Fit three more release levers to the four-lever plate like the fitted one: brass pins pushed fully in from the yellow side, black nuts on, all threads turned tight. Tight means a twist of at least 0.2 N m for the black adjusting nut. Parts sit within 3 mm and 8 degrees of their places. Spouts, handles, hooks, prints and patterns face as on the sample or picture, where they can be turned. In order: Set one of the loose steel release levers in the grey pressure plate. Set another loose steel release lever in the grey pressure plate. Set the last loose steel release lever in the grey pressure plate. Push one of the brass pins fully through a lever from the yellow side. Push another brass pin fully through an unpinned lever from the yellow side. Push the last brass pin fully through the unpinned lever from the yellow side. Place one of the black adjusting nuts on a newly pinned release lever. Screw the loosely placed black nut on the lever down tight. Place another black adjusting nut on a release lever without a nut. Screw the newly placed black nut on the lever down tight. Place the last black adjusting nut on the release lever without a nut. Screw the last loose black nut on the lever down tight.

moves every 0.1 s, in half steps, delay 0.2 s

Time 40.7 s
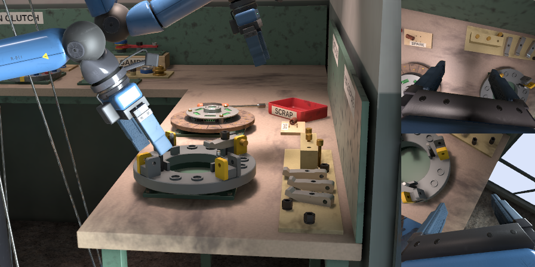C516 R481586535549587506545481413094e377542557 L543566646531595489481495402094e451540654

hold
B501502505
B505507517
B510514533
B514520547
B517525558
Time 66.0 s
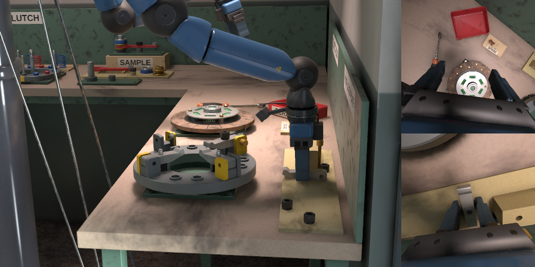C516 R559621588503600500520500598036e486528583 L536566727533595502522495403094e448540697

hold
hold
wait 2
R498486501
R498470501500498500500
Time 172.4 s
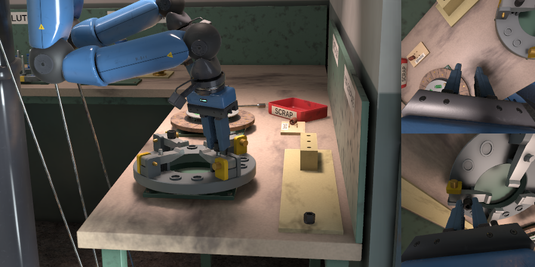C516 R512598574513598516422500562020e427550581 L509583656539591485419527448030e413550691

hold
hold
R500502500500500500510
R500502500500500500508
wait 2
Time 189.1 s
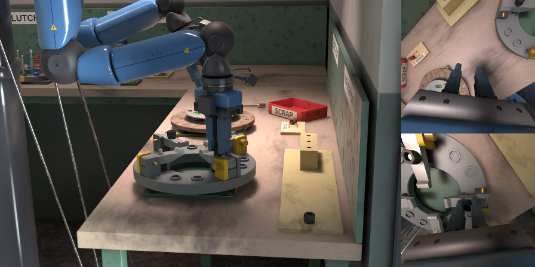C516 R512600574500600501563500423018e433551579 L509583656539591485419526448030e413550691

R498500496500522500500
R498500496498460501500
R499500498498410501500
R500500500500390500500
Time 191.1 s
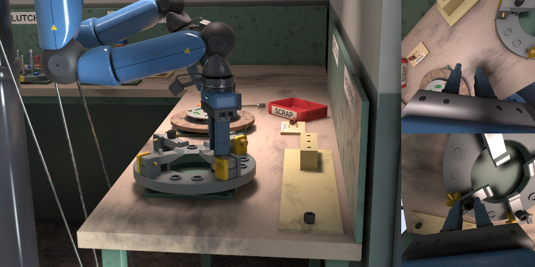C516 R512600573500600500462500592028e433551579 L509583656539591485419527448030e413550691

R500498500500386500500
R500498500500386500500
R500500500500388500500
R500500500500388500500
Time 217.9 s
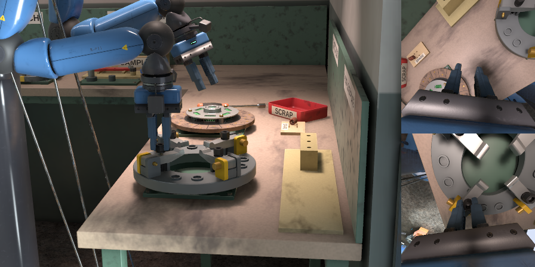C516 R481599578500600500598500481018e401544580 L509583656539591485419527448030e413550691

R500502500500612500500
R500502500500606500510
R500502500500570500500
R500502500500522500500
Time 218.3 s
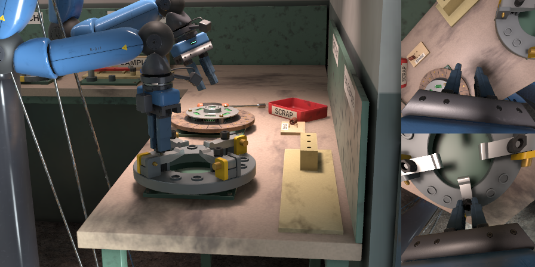C516 R481600578500600500551500414018e401544580 L509583656539591485419527448030e413550691

R500500500500462500500
R500498500500412500500
R500498500500392500500
R500500500500388500500
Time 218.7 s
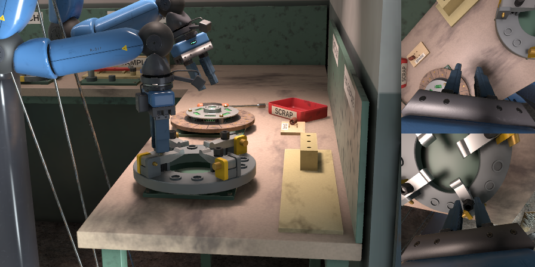C516 R481600578500600500536500407028e401544580 L509583656539591485419527448030e413550691

R500500500500386500500
R500500500500386500500
R500498500500388500500
R500498500500388500500
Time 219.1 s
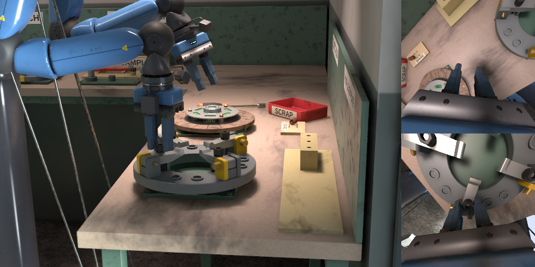C516 R481600578500600500589500455028e401544580 L509583656539591485419527448030e413550691

R500500500500386500500
R500500500500386500500
R500500500500386500500
R500500500500388500500
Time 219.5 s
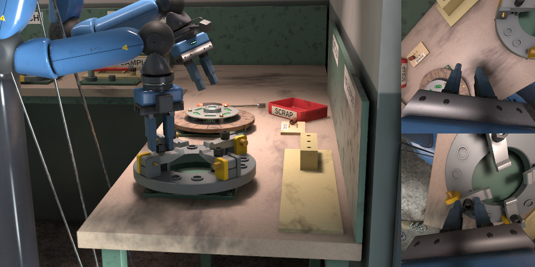C516 R481600578500600500587500549028e401544580 L509583656539591485419527448030e413550691

R500500500500388500500
R500498500500386500500
R500498500500386500500
R500500500500388500500
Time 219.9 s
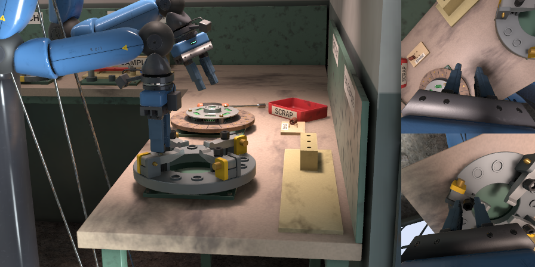C516 R481600578500600500530500595028e401544580 L509583656539591485419527448030e413550691

R500500500500388500500
R500500500500388500500
R500500500500388500500
R498500501500386500500
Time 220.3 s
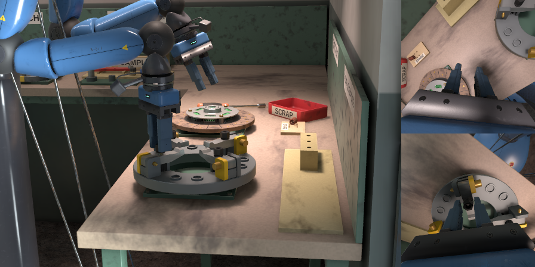C516 R481599578500600500438500578028e401544580 L509583656539591485419527448030e413550691

R500500500500386500500
R499500498499386498500
R499500498499388498500
R500498500500394500472
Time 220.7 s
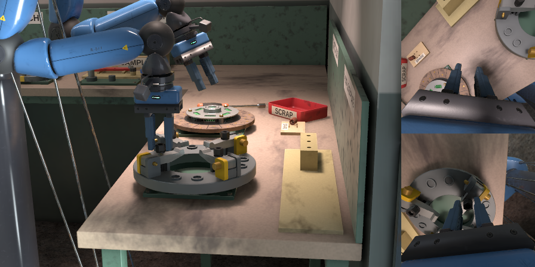C516 R481600578500600500400500503028e401544580 L509583656539591485419527448030e413550691

R501498502500430500500
R500500500500472500500
hold
hold
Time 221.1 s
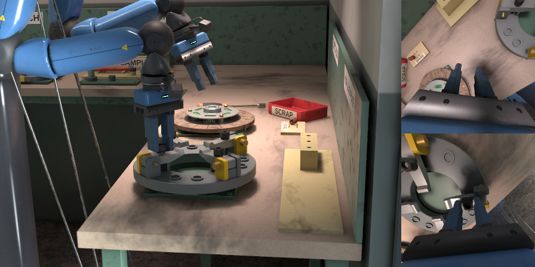C516 R481599578500600500423500436023e401544580 L509583656539591485419527448030e413550691

R500500500500500500500
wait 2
R500500500500548500500
R500500500500596500500
R500500500500612500500
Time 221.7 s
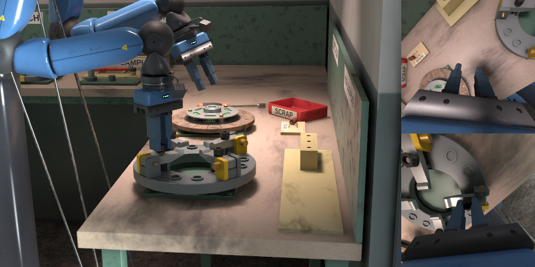C516 R481599578500600500425500433018e401544580 L509583656539591485419527448030e413550691

R500500500500612500500
R500500500500612500500
R500500500500614500500
R500500500500614500500
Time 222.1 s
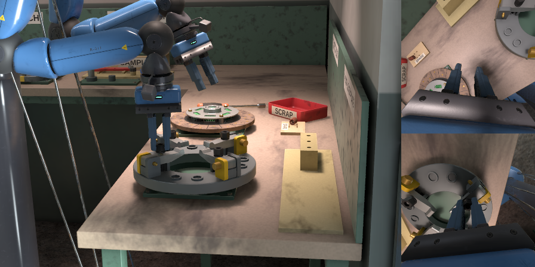C516 R481599578500600500400500506018e401544580 L509583656539591485419527448030e413550691

R500500500500612500500
R500500500500612500500
R500500500500614500500
R500500500500614500500
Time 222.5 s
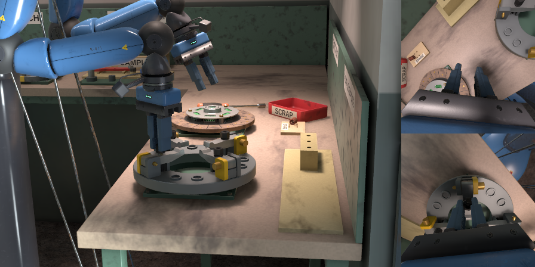C516 R481600578500600500440500580018e401544580 L509583656539591485419527448030e413550691

R500500500500614500500
R500500500500614500500
R500500500500612500500
R500500500500612500500
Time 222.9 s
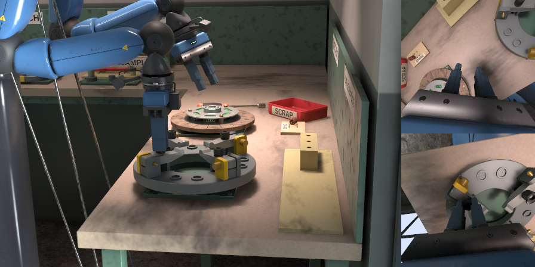C516 R481600578500600500512500599018e401544580 L509583656539591485419527448030e413550691

R500500500500614500500
R500500500499614498500
R500500500499614498500
R500500500500612500500
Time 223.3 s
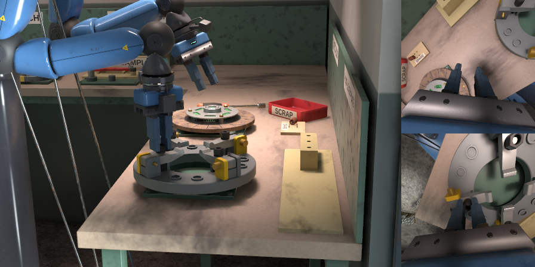C516 R481600578500600500583500555018e401544580 L509583656539591485419527448030e413550691

R500500500500612500500
R500500500500614500500
R500500500500614500500
R500500500499614498500
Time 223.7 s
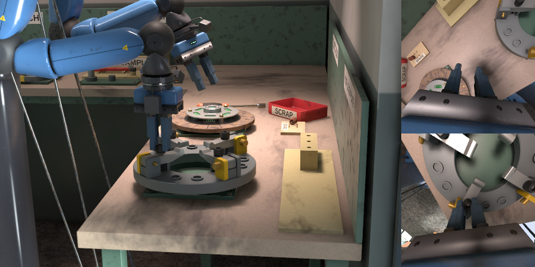C516 R481600578500600500593500462018e401544580 L509583656539591485419527448030e413550691

R500500500499606498510
R500500500500568500500
R500500500500520500500
R500500500500460500500
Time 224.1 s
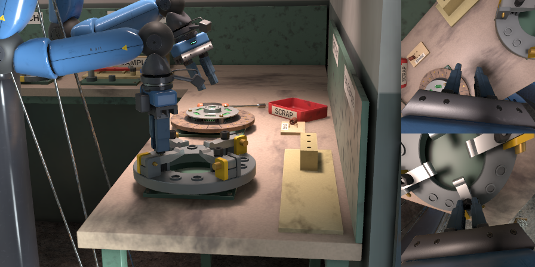C516 R481600578500600500542500409018e401544580 L509583656539591485419527448030e413550691

R500500500500412500500
R500500500500390500500
R500500500500386500500
R500500500500388500500
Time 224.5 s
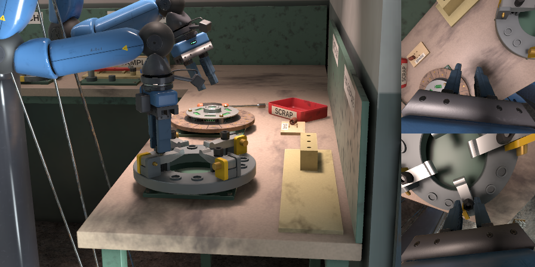C516 R481600578500600500553500416028e401544580 L509583656539591485419527448030e413550691

R500498500500388500500
R500498500500386500500
R500500500500386500500
R500500500500388500500
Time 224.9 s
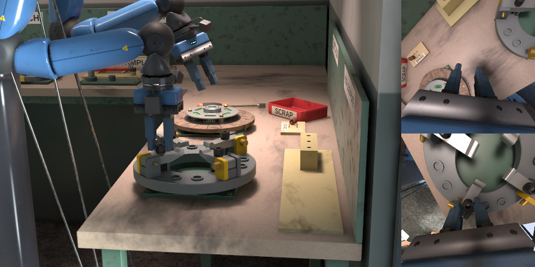C516 R481600578500600500599500486028e401544580 L509583656539591485419527448030e413550691

R500500500500388500500
R500500500500386500500
R500500500500386500500
R500500500500388500500
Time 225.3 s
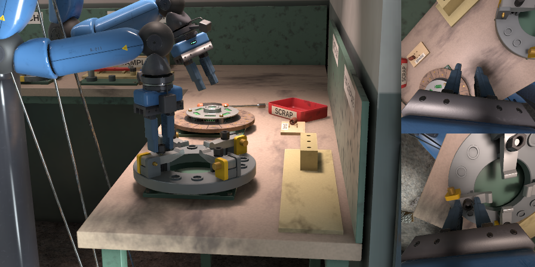C516 R481600578500600500575500567028e401544580 L509583656539591485419527448030e413550691

R500500500500388500500
R498500501498386501500
R498498501498386501500
R500498500500388500500
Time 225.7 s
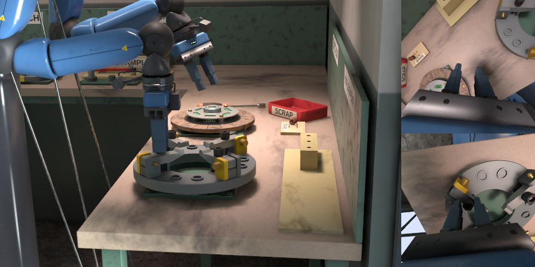C516 R481600578500600500498500600028e401544580 L509583656539591485419527448030e413550691

R502500499500388500500
R500500500500386500500
R500500500500386500500
R500500500500388500500
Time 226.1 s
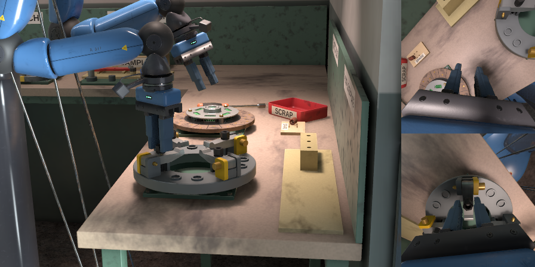C516 R481600578500600500422500563028e401544580 L509583656539591485419527448030e413550691

R500500500500388500500
R500498500500386500500
R500498500500394500472
R500500500500432500500
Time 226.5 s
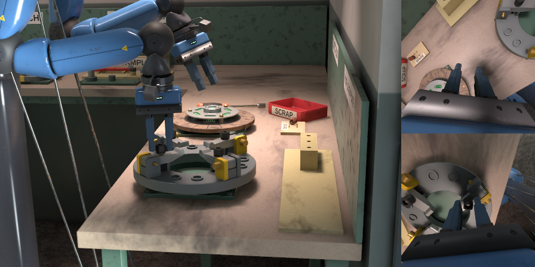C516 R481600578500600500400500492028e401544580 L509583656539591485419527448030e413550691

R500500500500470500500
hold
hold
R500500500
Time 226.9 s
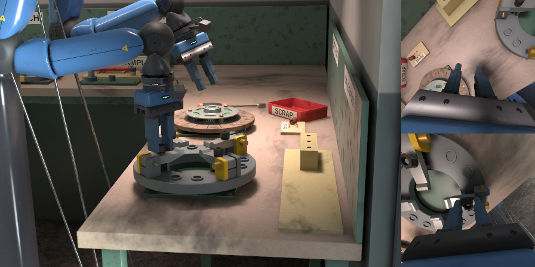C516 R481600578500600500425500434025e401544580 L509583656539591485419527448030e413550691

hold
hold
hold
R500500500500548500500
R500500500500596500500
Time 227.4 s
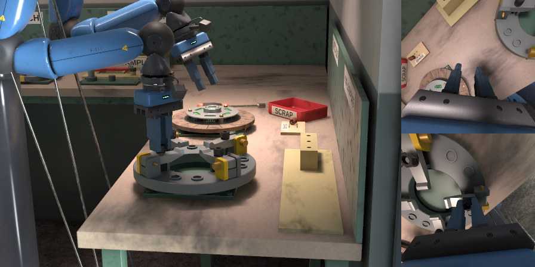C516 R481600578500600500426500433018e401544580 L509583656539591485419527448030e413550691

R500500500500612500500
R500500500500612500500
R500500500500614500500
R500500500500614500500
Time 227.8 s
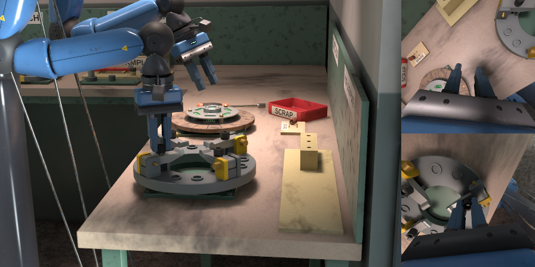C516 R481600578500600500401500485018e401544580 L509583656539591485419527448030e413550691

R500500500500612500500
R500500500500612500500
R500500500500614500500
R500500500500614500500
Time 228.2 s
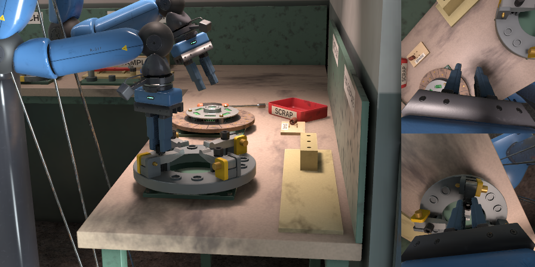C516 R481600578500600500424500565018e401544580 L509583656539591485419527448030e413550691

R500500500500614500500
R500500500500614500500
R500500500500612500500
R500500500500612500500
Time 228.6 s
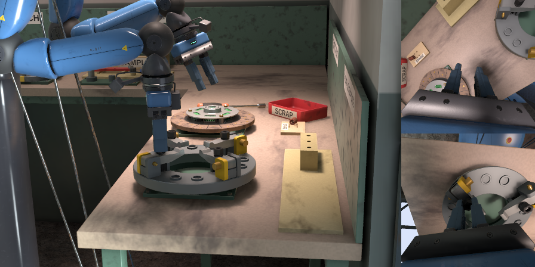C516 R481600578500600500501500600018e401544580 L509583656539591485419527448030e413550691

R500500500500614500500
R500500500500614500500
R500500500500614500500
R500500500500612500500
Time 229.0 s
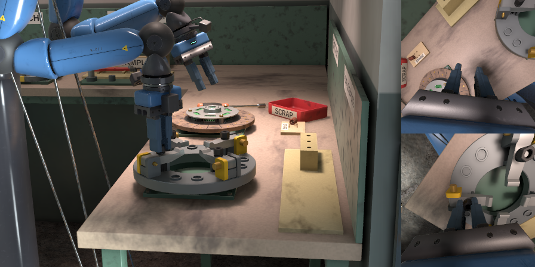C516 R481600578500600500577500564018e401544580 L509583656539591485419527448030e413550691

R500500500500612500500
R500500500500614500500
R500500500500614500500
R500500500500614500500
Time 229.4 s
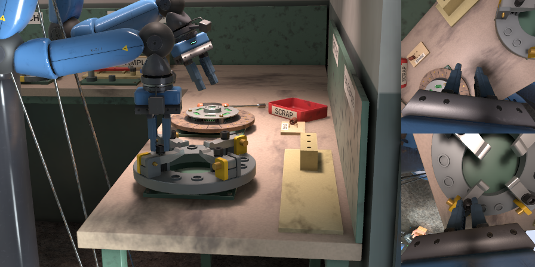C516 R481600578500600500599500483018e401544580 L509583656539591485419527448030e413550691

R500500500500614500500
R500500500500606500510
R500500500500568500500
R500500500500520500500
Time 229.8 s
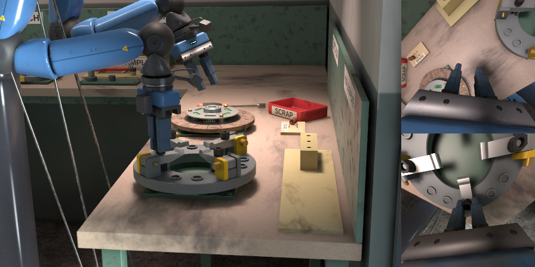C516 R481600578500600500550500414018e401544580 L509583656539591485419527448030e413550691

R500500500500460500500
R500500500500410500500
R500500500500390500500
R500498500500388500500
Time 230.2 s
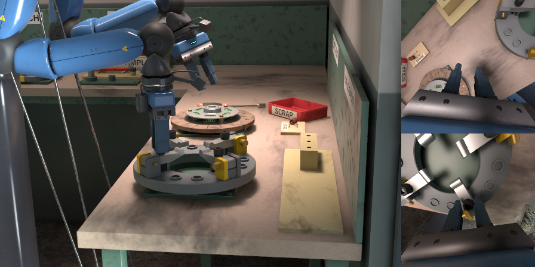C516 R481600578500600500536500407028e401544580 L509583656539591485419527448030e413550691

R500498500500388500500
R500500500500386500500
R500500500500386500500
R500500500500388500500
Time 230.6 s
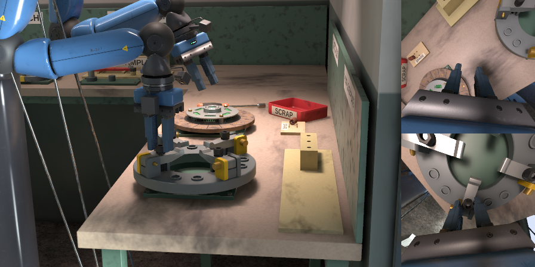C516 R481600578500600500594500465028e401544580 L509583656539591485419527448030e413550691

R500500500500388500500
R500500500500386500500
R498500501500386500500
R498500501500388500500
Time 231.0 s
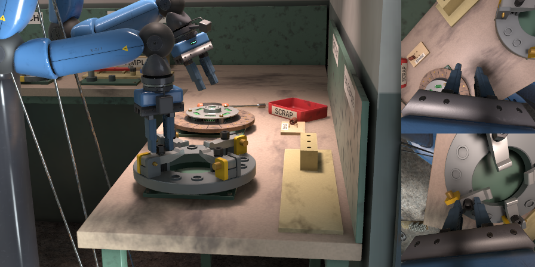C516 R481600578500600500587500549028e401544580 L509583656539591485419527448030e413550691

R500498500500388500500
R500498500500388500500
R500500500500386500500
R500500500500386500500
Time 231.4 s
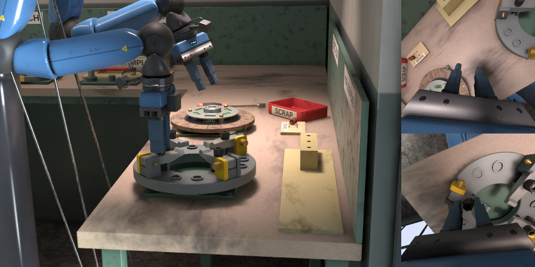C516 R481600578500600500519500598028e401544580 L509583656539591485419527448030e413550691

R500500500500386500500
R500500500500386500500
R500500500498388501500
R500498500498388501500
